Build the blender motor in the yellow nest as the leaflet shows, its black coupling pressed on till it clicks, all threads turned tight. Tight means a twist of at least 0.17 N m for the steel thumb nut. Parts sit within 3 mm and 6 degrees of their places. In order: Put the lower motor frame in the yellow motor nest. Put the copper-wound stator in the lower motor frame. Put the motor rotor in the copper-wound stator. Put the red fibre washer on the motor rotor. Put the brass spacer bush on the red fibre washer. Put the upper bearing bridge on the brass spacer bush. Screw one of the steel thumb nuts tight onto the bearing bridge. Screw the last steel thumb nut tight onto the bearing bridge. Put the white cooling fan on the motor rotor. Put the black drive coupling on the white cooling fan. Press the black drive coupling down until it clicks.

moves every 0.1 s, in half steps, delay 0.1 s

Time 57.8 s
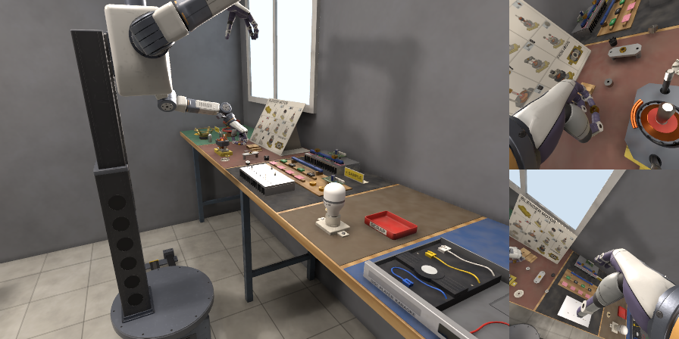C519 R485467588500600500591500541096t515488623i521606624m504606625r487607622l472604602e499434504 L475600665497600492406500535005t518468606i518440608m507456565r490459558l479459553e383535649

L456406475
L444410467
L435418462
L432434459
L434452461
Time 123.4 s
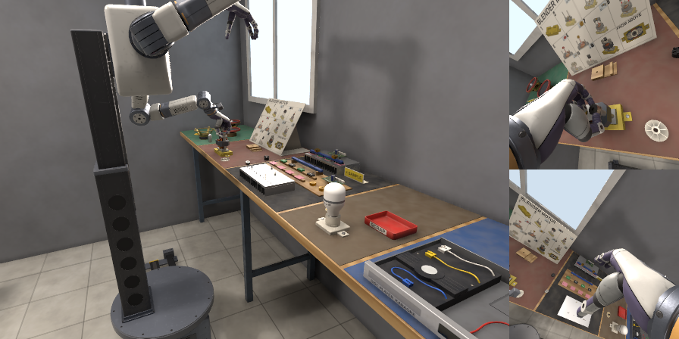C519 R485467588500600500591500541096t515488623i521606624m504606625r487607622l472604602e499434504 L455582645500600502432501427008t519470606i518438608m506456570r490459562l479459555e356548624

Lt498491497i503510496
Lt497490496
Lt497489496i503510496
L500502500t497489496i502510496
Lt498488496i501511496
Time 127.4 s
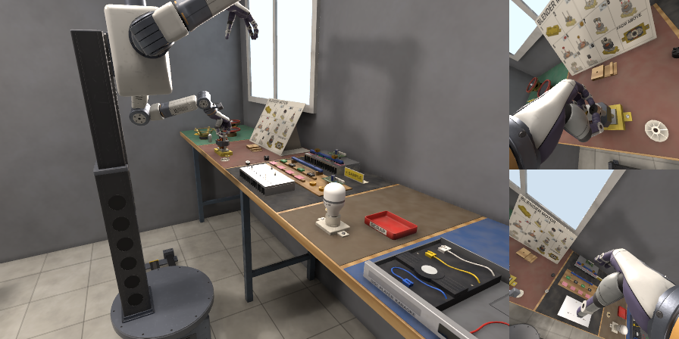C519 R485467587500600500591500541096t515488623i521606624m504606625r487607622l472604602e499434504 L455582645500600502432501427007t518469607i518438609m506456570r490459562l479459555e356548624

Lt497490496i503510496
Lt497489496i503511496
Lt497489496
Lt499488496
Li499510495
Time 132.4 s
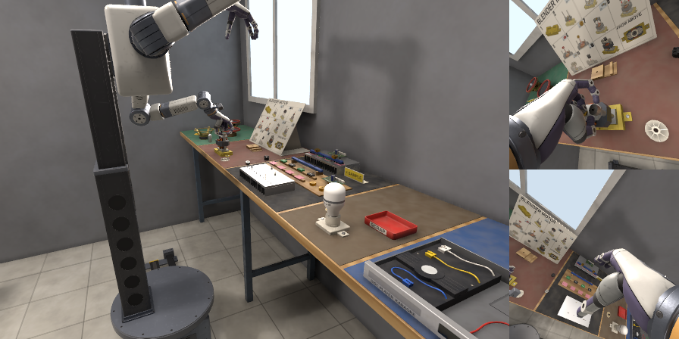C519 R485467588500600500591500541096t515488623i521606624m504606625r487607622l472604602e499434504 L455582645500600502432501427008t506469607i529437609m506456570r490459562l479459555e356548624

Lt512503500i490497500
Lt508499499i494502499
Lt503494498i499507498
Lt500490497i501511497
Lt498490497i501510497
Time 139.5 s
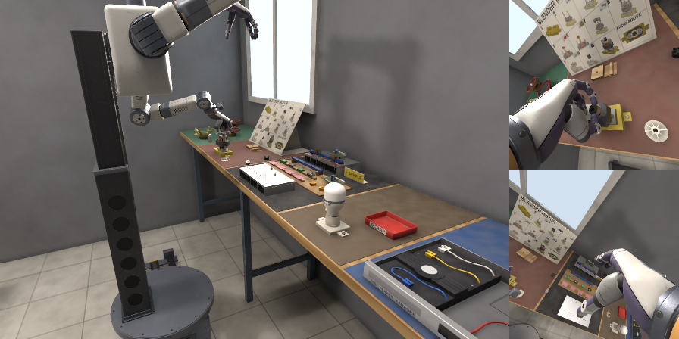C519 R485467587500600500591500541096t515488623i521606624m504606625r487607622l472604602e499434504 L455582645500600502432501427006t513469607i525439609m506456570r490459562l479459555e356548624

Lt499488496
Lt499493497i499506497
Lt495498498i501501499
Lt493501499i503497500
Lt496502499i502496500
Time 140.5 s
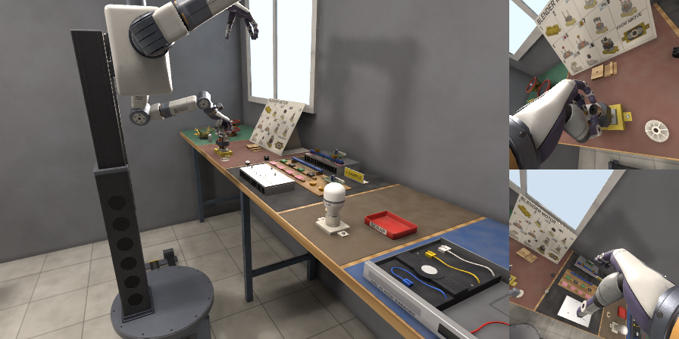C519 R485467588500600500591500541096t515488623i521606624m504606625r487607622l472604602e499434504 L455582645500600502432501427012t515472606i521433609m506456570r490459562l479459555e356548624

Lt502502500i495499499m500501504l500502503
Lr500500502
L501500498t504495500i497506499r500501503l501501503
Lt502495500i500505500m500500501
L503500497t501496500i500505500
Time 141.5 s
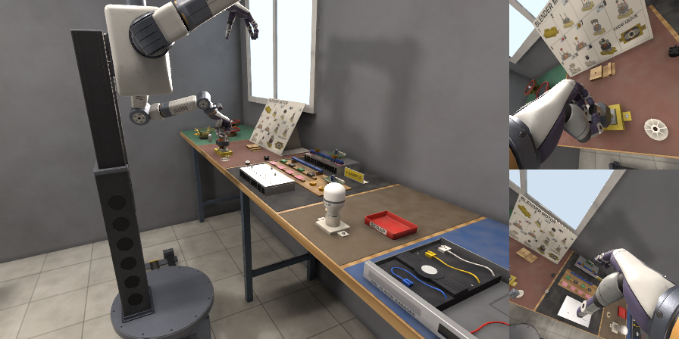C519 R485467588500600500591500541096t515488623i521606624m504606625r487607622l472604602e499434504 L455583644500600502428501430007t518470606i518437607m506457571r490460564l479461557e355547625

L500498500500524500500t502481490i504519489m500500497r500500497
L501500498500524500500m500500497r500500497l500500498
L500500500500524500500m500500497r500500497l500500498
L500500500498524499500
L500500500498524499500m500500497r500499497l500499498
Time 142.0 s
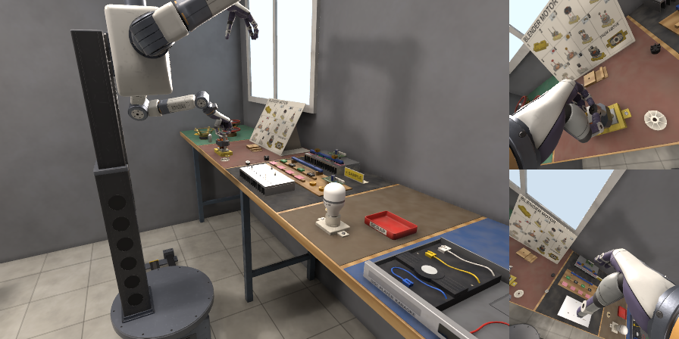C519 R485467588500600500591500541096t515488623i521606624m504606625r487607622l472604602e499434504 L455582644500600502416501446007t519469606i518438608m506457567r490460559l479461554e352543631

L500500500500524500500
L500500500500524500500e490470536
L500500497500524500500t498481489m500499498r500499499l500499499
L500500497500522500500
L500500497500516500500
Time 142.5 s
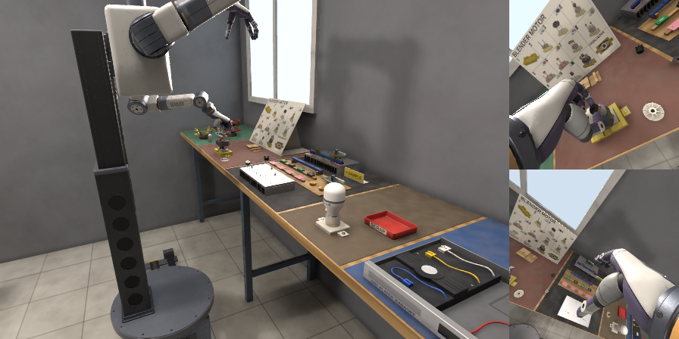C519 R485467588500600500591500541096t515488623i521606624m504606625r487607622l472604602e499434504 L455582645501600502407501464007t521469606i518438608m506456563r490459557l478459552e349536639

L500500497500510500500t498482490r499499499l500499499
L500500497500508500500
L500500497500510500500
L500500497500510500500
L500500497500510500500
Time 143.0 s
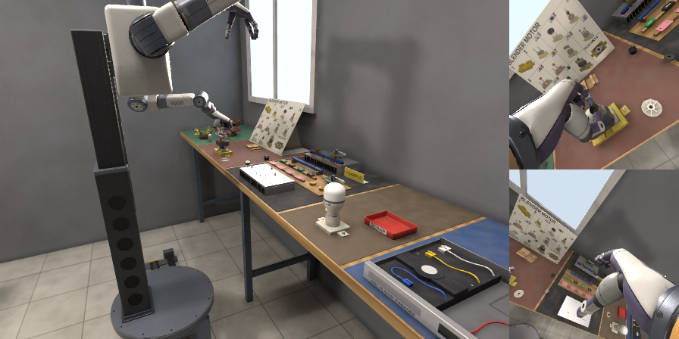C519 R485467588500600500591500541096t515488623i521606624m504606625r487607622l472604602e499434504 L455582645501600502404502472007t521469606i518437608m506456563r490458556l478458551e349533642

L500500497499508502500t497483491m500499500r500499500
L500500497499508502500
L500500497500508500500
L498500499500508500500
L498500499500510500500
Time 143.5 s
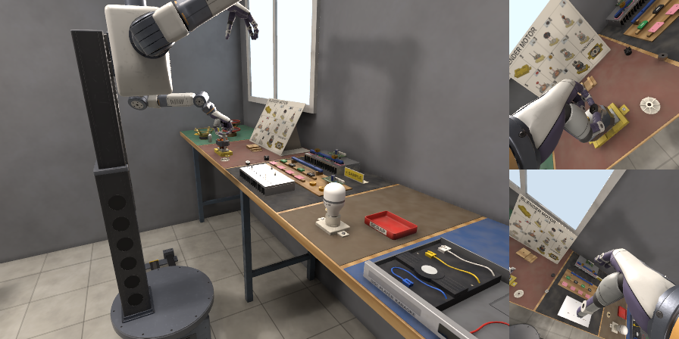C519 R485467588500600500591500541096t515488623i521606624m504606625r487607622l472604602e499434504 L455582645501600502402501478008t521469606i518438608m506455563r490457556l478458551e349531645

L498500499500510500500
L500500497500508500500
L498500499500508500500
L498500499500508500500t496483491
L498500499500510500500
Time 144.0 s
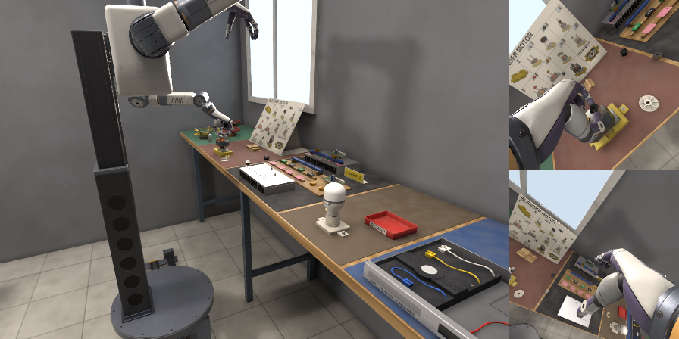C519 R485467588500600500591500541096t515488623i521606624m504606625r487607622l472604602e499434504 L455582645501600501401501484008t521469606i518438608m506455563r490457556l478458551e349528647

L498500499500510500500
L498500499500510500500
L498500499500508500500
L498500499500508500500
L498498499500508500500
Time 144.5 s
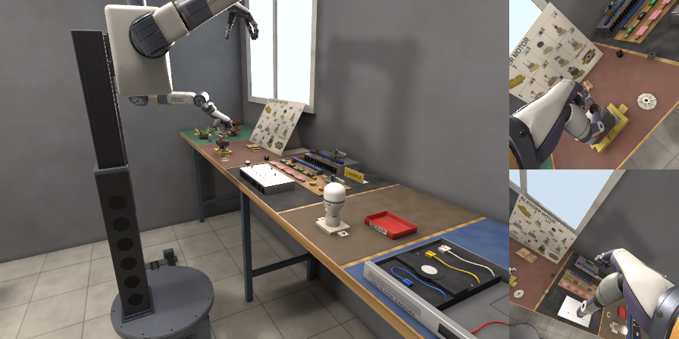C519 R485467588500600500591500541096t515488623i521606624m504606625r487607622l472604602e499434504 L456582645502600501400502491008t520469606i518437608m506455563r490457556l478458551e349526649

L498500499500510500500
L498500499500510500500t496484491
L498500499502512501500
L498498499502518501500
L498498499500522500500
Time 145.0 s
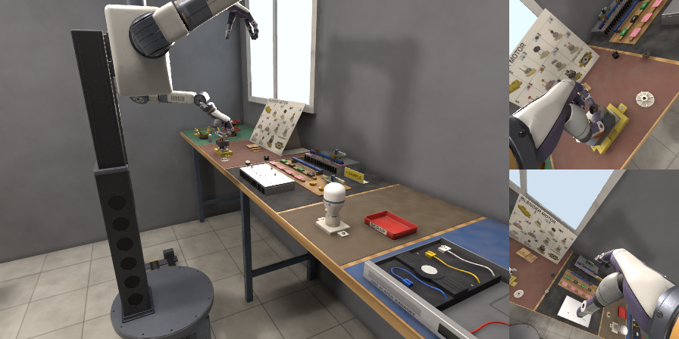C519 R485467588500600500591500541096t515488623i521606624m504606625r487607622l472604602e499434504 L456582644501600502400501499008t520469607i518437608m506455563r490457556l478458551e349524651

L497500500500526500500
L497500500500520500500
L498500499500512500500
hold
hold
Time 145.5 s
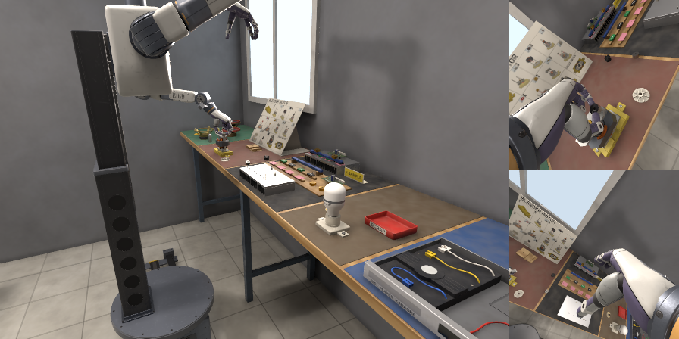C519 R485467588500600500591500541096t515488623i521606624m504606625r487607622l472604602e499434504 L456582645502600501401502513007t518469606i518438608m506455563r490457556l478458551e351519656

L498500499t497488494i503515491
L500502500t499496498i501505497
Lt500501500i500499500
Lt500504500i500497500
Lt500506501i500496500
L500500500499498502500t500504500
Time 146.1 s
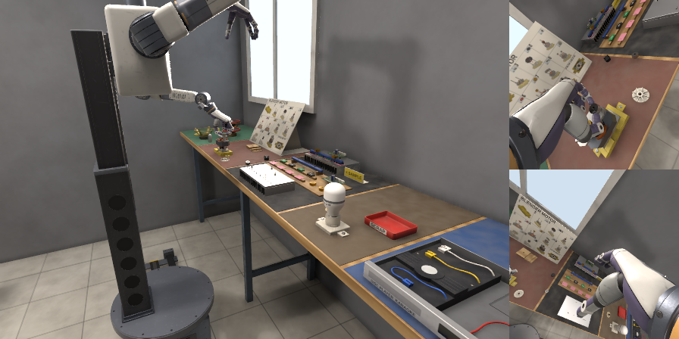C519 R485467588500600500591500541096t515488623i521606624m504606625r487607622l472604602e499434504 L456583644502600501401502514011t518471606i517435608m506455563r490457556l478458551e351519656

L500500500499486502500t500501500
L501500498500472500500t499500500m500501505r500500503l500501501
L500500497502462501500t499500500m500501506r500501504l501502505
L500500497500460500500m500500506r500504505l500502504
L498500499500460500500m500500506r500502505l500500504
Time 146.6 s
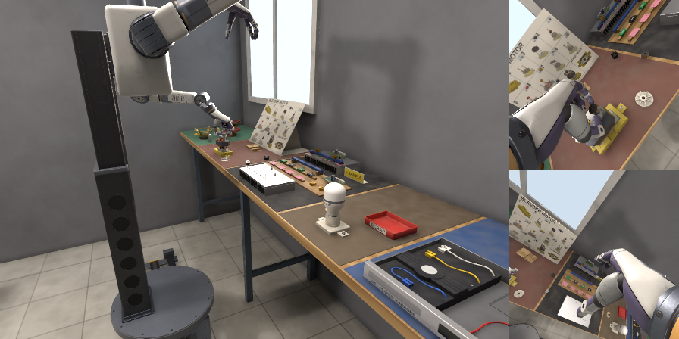C519 R485467588500600500591500541096t515488623i521606624m504606625r487607622l472604602e499434504 L456583644501600501400501495015t518474607i518433608m506456568r490458559l478460554e350523652

L500500500500460500500m500501505r500499504l501501504
L500500500500460503500r500499503l501501504
L501498498499460502500r500500502
L500500497500462500500m500500501
L500500497500462500500r500501501
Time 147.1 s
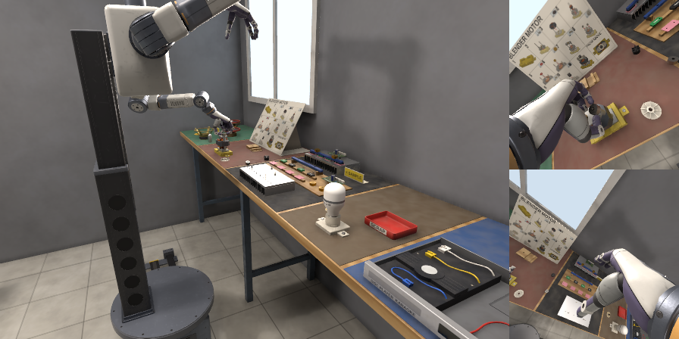C519 R485467588500600500591500541096t515488623i521606624m504606625r487607622l472604602e499434504 L455582644500600500408500462014t518474607i518433608m506457574r490459565l479461559e349534642

L498500499502462501500
L500498500500460503500
L501500498500460500500
L501500498500464500500
L500500497500476500500
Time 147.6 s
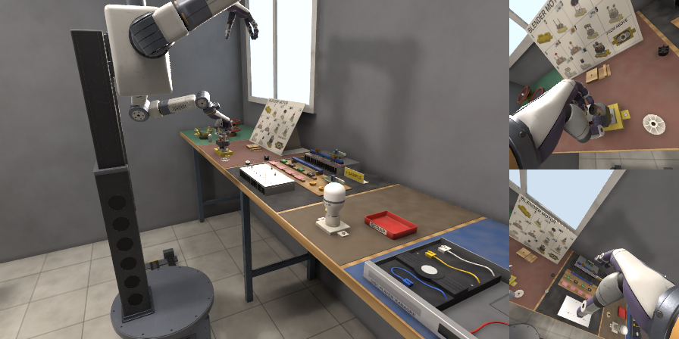C519 R485467588500600500591500541096t515488623i521606624m504606625r487607622l472604602e499434504 L455582644500600500425500434014t518474607i518433608m506456574r490460566l479461559e353544630

hold
hold
hold
hold
hold
Lt500495500i500506500
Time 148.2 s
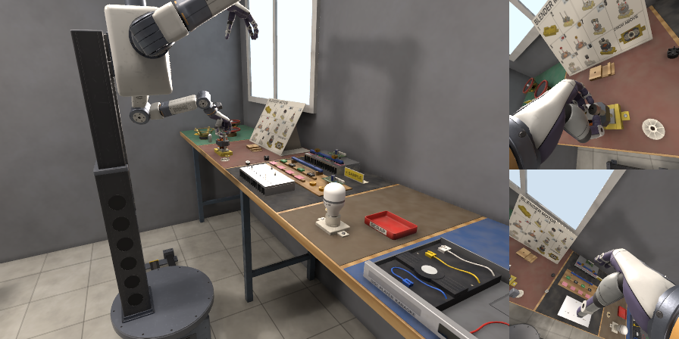C519 R485467588500600500591500541096t515488623i521606624m504606625r487607622l472604602e499434504 L455582644500600500430500428014t518474607i518433608m506456574r490460566l479461559e355547627

hold
Li501506500
Lt500498500i500500499
Lt500496497i501508496m500500499r500500499
Lt501488494i503515492m500500497r500500497l501499498
Lt502483490i504520488
Lt502483491m500500497r500500497l501500497
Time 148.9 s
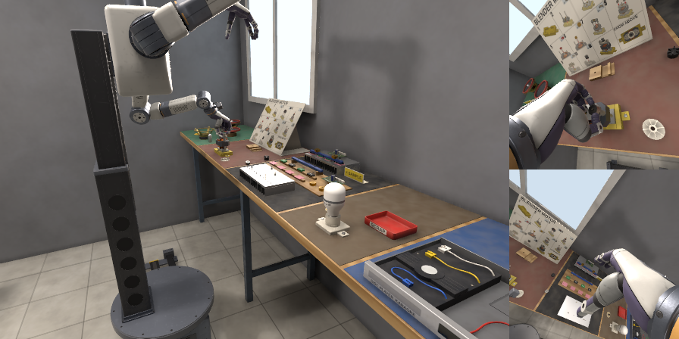C519 R485467588500600500591500541096t515488623i521606624m504606625r487607622l472604602e499434504 L455582644500600500430500428007t518469606i518437608m506456573r490460565l479461559e355547627

L500500497500506500500t501481490i503521488m500500497r500500497l500500498
L500500497500514500500m500500497l500500498
L500500497500520500500m500500497r500500497l500500498
L500500497500524500500m500500497l500499498
L500502497500524500500t501482490m500500497r500499497l500499498
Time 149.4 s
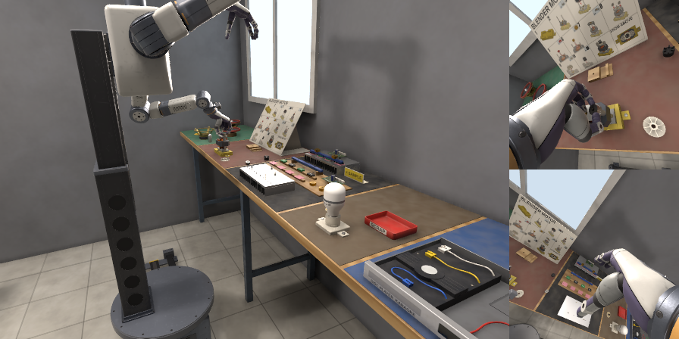C519 R485467588500600500591500541096t515488623i521606624m504606625r487607622l472604602e499434504 L455582644500600500425500433007t519469606i518437609m506456568r490460560l479460555e354545629

L500502497498526499500
L500502497497522500500t499483491i504520488m500500497r500499498l500499498
L501500496499516502500
L501500496500512500500t498484491i504519488m500499498r500499499
L501500496500510500500
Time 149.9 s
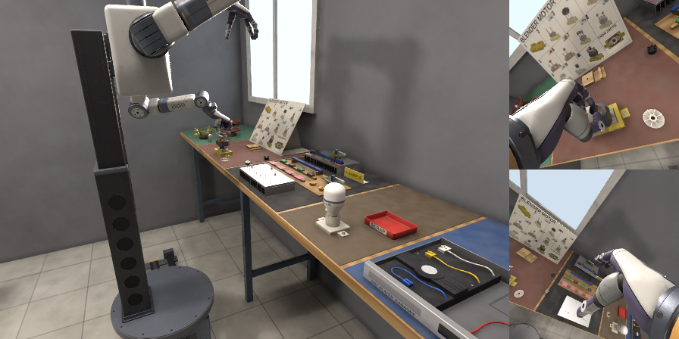C519 R485467588500600500591500541096t515488623i521606624m504606625r487607622l472604602e499434504 L455582644499600500415499447007t521469606i518437609m506456564r490459557l478459552e351540635

L498500496498510499500t497484491r499499499
L501500496500510500500r499499499
L501500496500512500500
L501500496500518500500
L500500494498520499500
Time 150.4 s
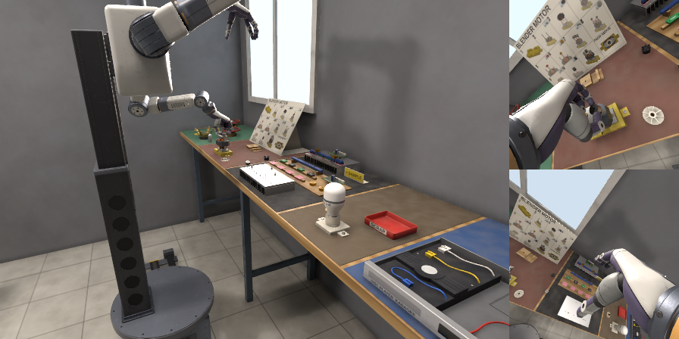C519 R485467588500600500591500541096t515488623i521606624m504606625r487607622l472604602e499434504 L455582644499600500411500454007t521469606i518437609m506455563r490458556l478458551e351538637

L498500496498516499500
L500500497500512500500
L500500497500510500500t496485492i504519489r500499500
L500500497500510500500
L500500497500510500500
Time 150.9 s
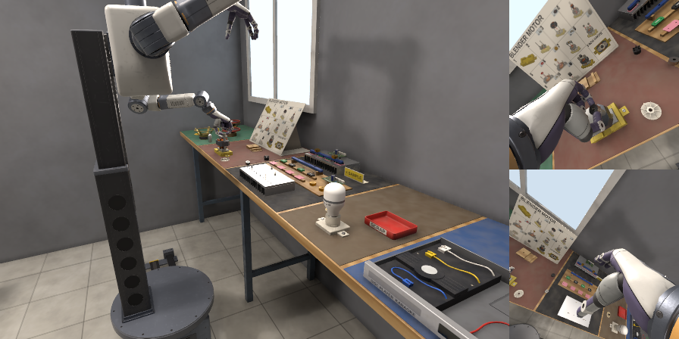C519 R485467588500600500591500541096t515488623i521606624m504606625r487607622l472604602e499434504 L455582644500600500407500464007t521468606i518437609m506455563r490457556l478458551e350535641

L500500497500508500500
L500502497500508500500
L500500497500510500500t495486492i504518489
L500500497500510500500
L500500500500500500500
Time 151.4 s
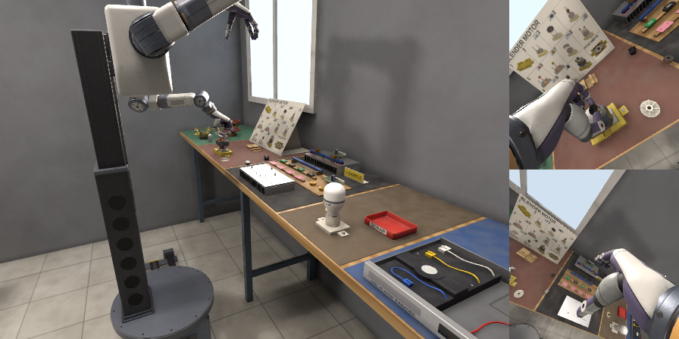C519 R485467588500600500591500541096t515488623i521606624m504606625r487607622l472604602e499434504 L455582644500600500405500470007t521469606i518437609m506455563r490457556l478458551e349533643

hold
hold
hold
hold
Lt497487494i504517490
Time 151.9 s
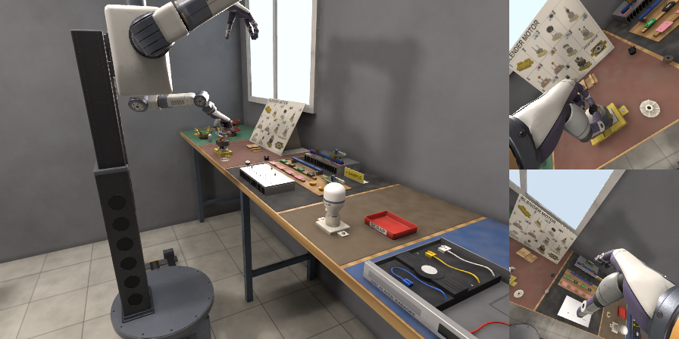C519 R485467588500600500591500541096t515488623i521606624m504606625r487607622l472604602e499434504 L455582644500600500405500470007t521469606i518437609m506455563r490457556l478458551e349533643

Lt498494497i502509496
Lt500501500i500500501
Lt500503500i500498500
Lt500505501i500495500
Lt498509500i499490498m500501503r500501502l500501501
Lt497506500m500501507r500503504l501503503
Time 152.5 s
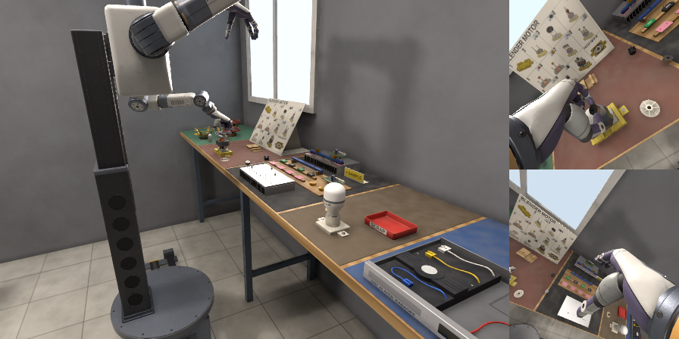C519 R485467588500600500591500541096t515488623i521606624m504606625r487607622l472604602e499434504 L455582644500600500405500470011t521472607i517435609m506455563r490457556l478458551e349533643

Li499496499m500501508r500503505l501502505
Lt498500500m500500506r500501506
Li500502500m500500505
Lt499500500r500499503l500500502
Lr500500502
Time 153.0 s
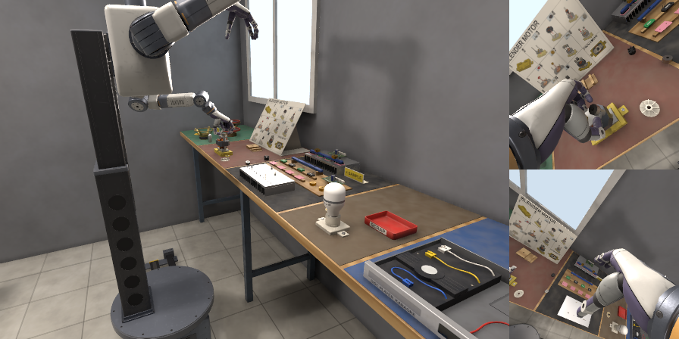C519 R485467588500600500591500541096t515488623i521606624m504606625r487607622l472604602e499434504 L455582644500600500405500470020t517477607i517428608m506457572r490460563l479461557e349533643

Lr500500502l500500502
L503488497
L504472493500498500500l501500501
L518470473504494501500
L536488444507488501500
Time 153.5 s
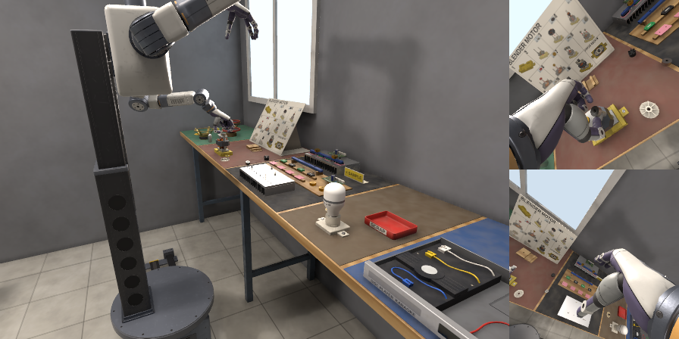C519 R485467588500600500591500541096t515488623i521606624m504606625r487607622l472604602e499434504 L456579643500600500405500469020t517477607i517429608m506457574r490460566l479461559e350533643

L553508419510484501500
L562520408513482501500
L563526406514482502500
L562530408513482501500
L559534408511482502500
